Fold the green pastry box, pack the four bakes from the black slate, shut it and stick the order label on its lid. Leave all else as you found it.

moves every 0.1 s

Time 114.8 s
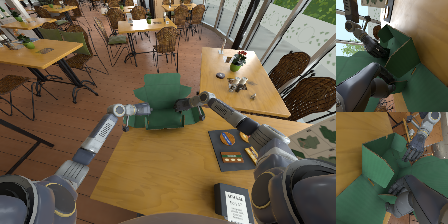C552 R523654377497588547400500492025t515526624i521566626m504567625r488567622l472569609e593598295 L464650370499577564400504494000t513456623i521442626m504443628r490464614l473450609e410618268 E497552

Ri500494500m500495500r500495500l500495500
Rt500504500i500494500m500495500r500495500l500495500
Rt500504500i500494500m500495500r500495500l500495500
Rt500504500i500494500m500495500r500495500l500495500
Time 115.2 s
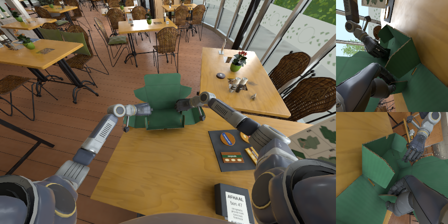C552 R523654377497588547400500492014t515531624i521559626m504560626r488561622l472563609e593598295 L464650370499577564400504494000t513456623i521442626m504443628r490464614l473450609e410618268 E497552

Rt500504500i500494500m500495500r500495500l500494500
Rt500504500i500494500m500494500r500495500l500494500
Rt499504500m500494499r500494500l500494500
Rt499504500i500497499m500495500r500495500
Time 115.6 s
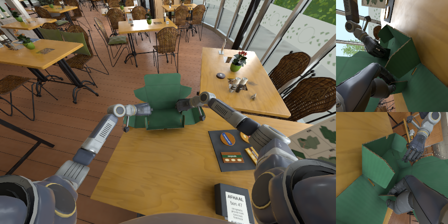C552 R523654377497588547400500492003t515535624i521552626m504554626r488555622l472555610e593598295 L464650370499577564400504495000t513456623i521442626m503443628r490464614l473450609e410618268 E497552

Rt500501500i500497499m500499500r500499499l501499500
Rt501508497i499494498m500499499r500497499l501498499
R501500500500500500500t502516494i499491496m500497497
Rt502520492i499488495m500495497r501497499
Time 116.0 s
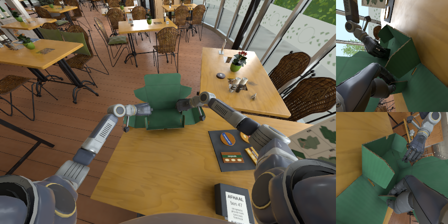C552 R523654377497588547400500492000t515537624i521550625m504553625r487554622l472554609e593598295 L464650370499577564400504495000t513456623i521442626m503443628r490464614l473450609e410618268 E497552

Ri499489496r501496498
Rt503524490i498487494m501494497r501495498
R499502499t505536481i496480490m501491495r501494497 Lt499493497
R497505499t506541476i496477488m501489495r501493497l500498499
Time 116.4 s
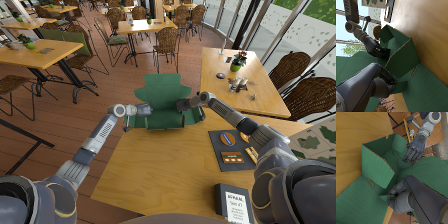C552 R523654377497588547400500492000t515537624i522549625m504551624r488553622l472554609e593599295 L464650370499577564400504495000t513456623i521442626m503443628r490464614l473450609e410618268 E497552

R496507499t506541475i496476487
R495509499r500495498
R496510499
R497510499m502490494r501495498l501499500
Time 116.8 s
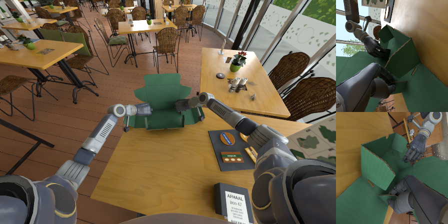C551 R521654378497588548400500492000t515538623i521549625m503550624r487552621l472553608e592599296 L464650370499577564400504494000t512456623i521442626m503443628r490464614l473450609e410618269 E497552

hold
hold
L500501501500500500500
hold
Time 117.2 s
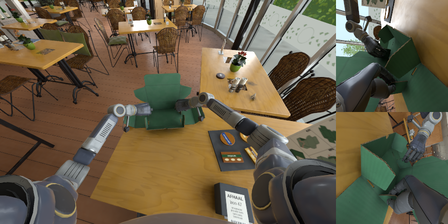C551 R521654378497588548400500492000t515538623i521549625m506550624r488551621l472552609e592599296 L464650371499577564400504494000t512456623i521442626m503443628r490464614l473450609e410618269 E497552

R498510499
hold
R498511499 Lt500495499i500504499m501506498r499496503
Lt500499500i500501500m500501500r500499500
R498512499 L499501500t500501500i500499500m500499500l500499500
Lt500503499i500498499m500498499r499497500l500497500
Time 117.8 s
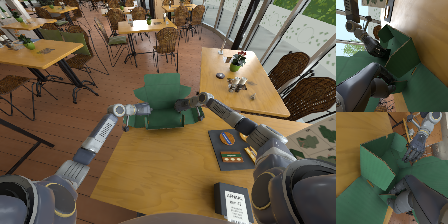C551 R521654378496588548400500493000t515538623i521549625m506550624r488551621l473552609e592599296 L464650371499577564400504494002t513457624i521441626m504441628r490464613l473449609e410618269 E497552

Lt500504499i500497499m500497499r499495501l500496500
Lt500507500i500494500m500493499r498489503l500491500
Lt501515501i500488500m500488498r496473507l500482500
Li500492500m500492498r497470508
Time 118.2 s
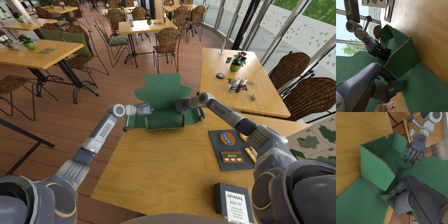C551 R521654378497588548400500493000t515538623i521549625m506550624r488551621l473552609e592599296 L463649371499577564400504494022t513468624i521431626m504432626r488452615l472435610e410618269 E497552

Lt502510501i500497500r498464507l500490500
Li500503499m500501499r500470505
L503503500i499508498m501504499r501471504
Li499511498m501506498r501471505
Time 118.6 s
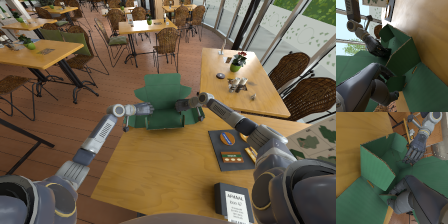C551 R521654378497588548400500493000t515538623i521549625m506550624r488551621l473552609e592599296 L463649371499576564400505493036t515475624i521422626m504425627r488441615l473429610e410618269 E497552

L504500499i499513498m500508498r501470505
L504492497498502502500i499515498m500509498r501469506
L505481495t500508500i499508498m500501498r501460504l500491500
R497512499499499500500 L505471493t500511500i499503498m500497498r501457503l500489500
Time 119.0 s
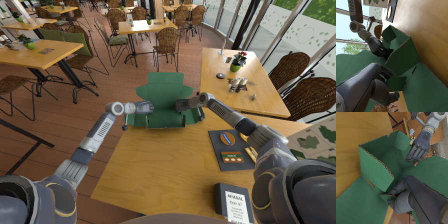C551 R522654378497588548400500493000t515537623i521548625m506549623r488549621l473552609e592599296 L463643370498577564400504493043t515479625i521420626m504422627r489435617l472424610e409617269 E497552

L507469489497500500500t500506500i499508497m500502497r501461503l500494500
L510474483493494499500t500510500i499503498m500498497r501453499l500491500
L514482476489487497500t500513500i499498499m500493497r501451497l500488498
L520488469484480495500i499498500m500494498r501452496
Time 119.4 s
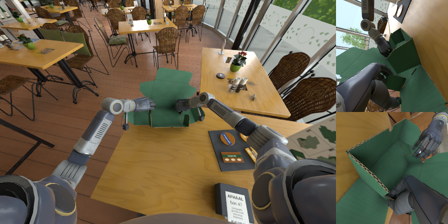C551 R522655378496588548400500493000t515535624i521548625m506548623r489548620l473552609e592600296 L465634364493582557402505480065t515490625i521411625m504410625r489423620l472412609e408617269 E497552

L524492464480476494500i499502500m500499498r501455493
L525494462479474494500r501459492
L526495462480473493500i499511501m500507499r501460491e515503510
R502512500 L520496465483471492500i500501501m500502501r498507502e516506506
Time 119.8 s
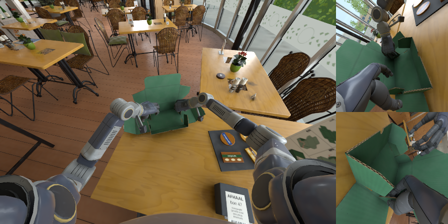C551 R520655378495588548400499491000t513536623i521547624m506549623r488552621l473553609e592600296 L474631345485596522423503436071t515497625i520413625m504409623r489379614l472408608e414620271 E497552

L522499464487470491500i501497501m500501502r498526507e521512497
R503513500 L524502461492468490500r499524507
L526504461496467489500r500515503
L527508465497467489500
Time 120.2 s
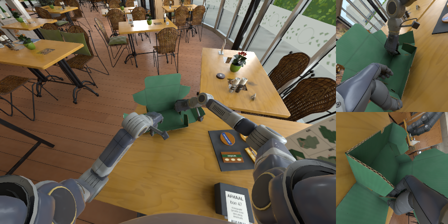C551 R520655378496587548400500491000t513536623i521547624m506549623r488552621l473553609e592600296 L485632327495600506464504407073t515497625i521410626m504409625r488407622l472408608e426627264 E497552

L530514471498470491500
L537524479500475495500
L539532487502480499500
L534532494502484500500e513497516
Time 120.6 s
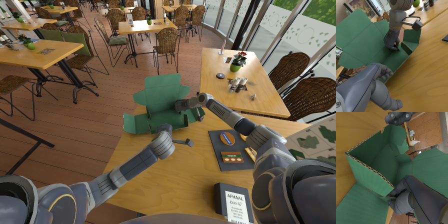C551 R520655378496587548400500491000t513536623i521547624m506549623r488552621l473553609e591600297 L501644319499600506499506400073t515497625i521410626m504409625r488408622l472408608e437631261 E497552

L525528501502488500500e510496517
L512523507e505499507
L503517509
L500509506
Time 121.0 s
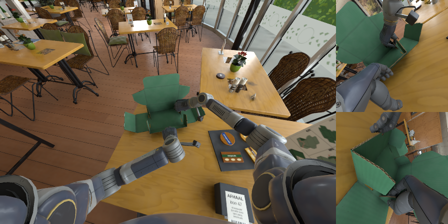C551 R520655378496587549400500492000t513537623i521547624m506549623r488551621l473553609e591600297 L506652321498600508507509401072t515497625i521410626m504410625r487412622l472408608e439630265 E497552

L500504503r500496500
Lr500495499
Lm500499500r500494499
L502503500
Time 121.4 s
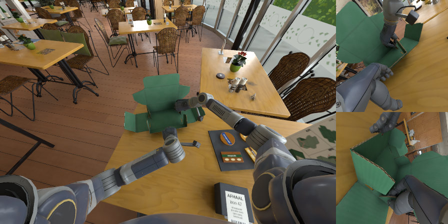C551 R520655379496587548400500492000t513537623i521547624m506549623r488552621l473553609e591600297 L506652321498600509508509401072t515497625i521410626m504410625r487412622l472408608e439630265 E497552

L507503496498500499500r501493500
L512504494498497499500r501494500
L517505500499492500500r501496500
L516503508499490500500r501500500
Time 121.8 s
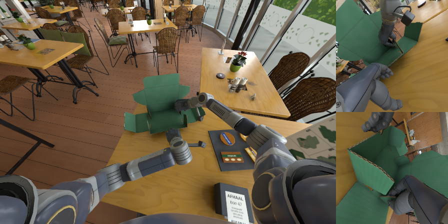C551 R520655378496587548400500492000t513536623i521547624m506549623r488552621l473553609e591600296 L511654320497600508517509402073t515497625i521410626m504409625r488405621l472408608e443629270 E497552

L507496515r500503500
L498490521
L494488524
L494490524
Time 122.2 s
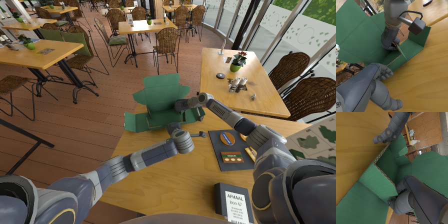C551 R521655378496587548400500492000t513536623i521547624m506549623r488551621l473553609e591600296 L511650329497600508519508402072t515497625i521410626m504410625r488408621l472408608e446625277 E497552

L494493523
L492495519500503500500
L489497513500506500500m500497500e488499500
L489498507500506500500
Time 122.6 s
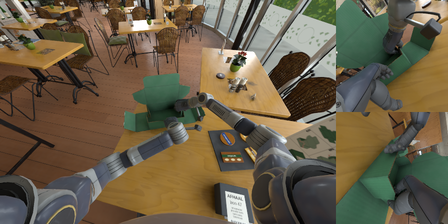C551 R520655378496587548400500492000t513537623i521547625m506550623r488551621l473553609e591600296 L507648336498600507514507401071t515497625i521410626m504412625r488408621l472408608e443624279 E497552

L494499503m500496500
Lm500495500
Lm500494500
L500500501
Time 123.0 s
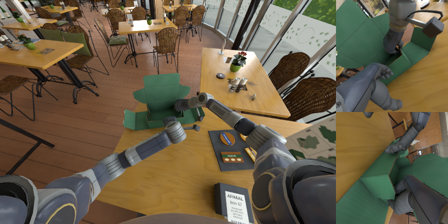C551 R520655378496587548400500492000t513537623i521548625m506550623r488551621l473552609e591600296 L506648336498600507512508401071t515497625i521410626m504412626r488408621l472408608e442624278 E497552

R501513497499499499500t507537480i498480489m499492496r500496498 Lm500494500
R500513496503498500500t506531486i498484492m499494497r500497499 Lm500493499
R499514496506496501500t505525490i499487494m499496498r500498499
R498515496507495500500t505521493i499489495m500497499 Lm500493499
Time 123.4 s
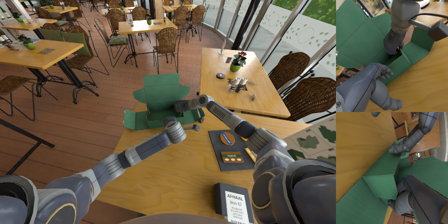C551 R520655378494584553401499489000t512537623i520548625m504550624r488551621l473552609e592602294 L506648336498600507512508401072t515497625i521410626m504411625r488408621l472408608e441624278 E497552

R497515496507496500500t505518494i499490496m500498499 Lm500493499
R497513497t505517495i500491496r500499500l500501500
R497512497501499500500t506515495r500501500
R497511497t506515496i500492497m500499500r500501500 Lm501496500
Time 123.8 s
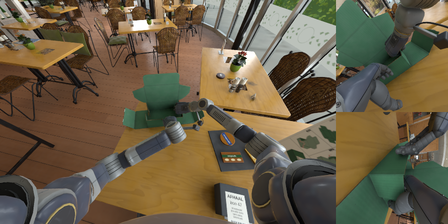C551 R519658378492580560401500486000t510535624i520547624m504549623r488551621l473553609e591605291 L506648336498600507513508401074t515497625i521410626m504407625r488408621l472408608e441624278 E497552

R498511497t506515496i500494498r500500501 Lm501497500
Ri500495498m500500501l500501500 Lm501498500
Rt506515496 Lm501499500
R497506497t506514496r500498499
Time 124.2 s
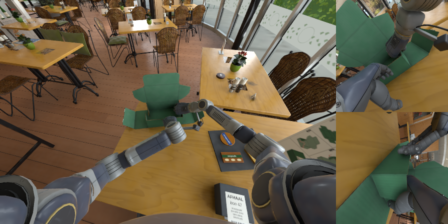C551 R519659378492580560401500486000t511535624i521548625m504550625r488550622l473554609e591606290 L506648336498600507513508401074t515497625i521410626m504407625r488408621l472408608e441624278 E497552

Rm500499499 Lm501500500
R498506497l500501500
Rt507518494i499493497
R498507497503499500500t508531487i498486494m500496498r501498499 Lm500500501
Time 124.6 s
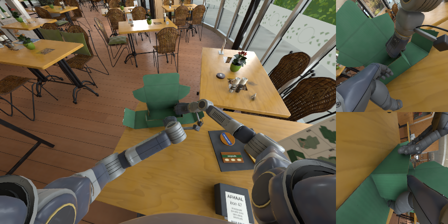C551 R519659378492579561401500486000t511535624i521547625m504549624r488549621l473554609e591606290 L506648336498600508513508401073t515497625i521410626m505408625r488408621l472408608e441624277 E497552

R497509496507499501500t511543475i497479488m501492495r501496498 L500500499
R497508496509499502500t511545474i497478488l500499500 L502495492
R496506496509499501500t511544474i497476487m500491496 L504491484500499500500
R497505496509499500500t509543475m499490495e499510488 L505490481500498500500m500501500
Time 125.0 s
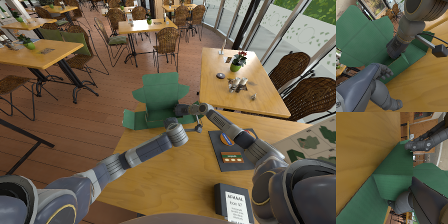C551 R519658378490573568401499487000t512537624i521549625m505550624r488550621l473554609e591610285 L507646332498600508513508401073t515497625i521410626m504408626r488408621l472408608e442625277 E497552

R497506496509499501500e498511487 L504490482500498500500t500498500i500502500m500502499r500504500l500505502
R498507497508499501500 L493491488t500490500i500510500m500511499r500511500l500510502
L478493492499500499500t500497500i500501500m500500499r500505500l500503501
R498508497 L462494493t501483499i500507500m500504500r500503500l500502500
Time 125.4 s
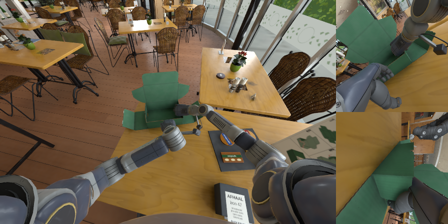C551 R519658378490570571401500487000t512537624i521548625m502549624r488549621l473554609e591610285 L501642326499600507515507401062t515491625i521414626m505413625r488416621l472414610e441626274 E497552

L451492493499500498500t500497500i500504500m499505500r500503500l500502500e478514459
L447490491499500498500t500498499i500503499m499505500l500504500e485513449
L447490491499500499500t500501500m500501500
L447490491499500499500t500501500i500501500m500502500
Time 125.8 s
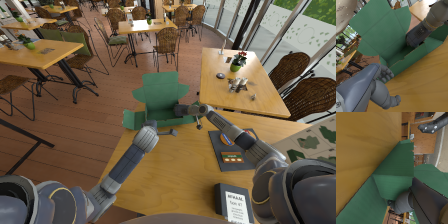C551 R519658378491570571401500487000t512537624i521548625m502549624r488549621l473554609e592610285 L482638323502600506515506401053t515486624i521418625m504418625r488419621l472417610e436632251 E497552

L447490493499500499500
L447492502499500499500
L448495513499500499500
L452498525499500498500
